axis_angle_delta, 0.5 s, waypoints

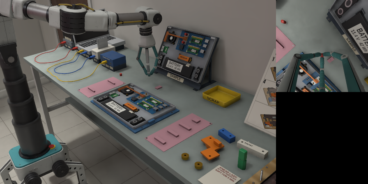R 548 -521 62, 0 -1 -100, 40 -92 1, 8, tips 0 -11 199, 9 5 199, -8 6 199. Base. Camera -231 -1670 680, 46 76 -46, 83 -56 -8

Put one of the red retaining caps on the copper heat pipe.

position: -8.7 -9.7 -0.8; rotation: 0.01 0.05 1.00 8.3; gripper: 0.0; thumb: 0.0 0.8 -0.2; index: -1.1 -0.6 -0.5; middle: 1.1 -0.8 -0.5
base: 0.0 0.0 0.0
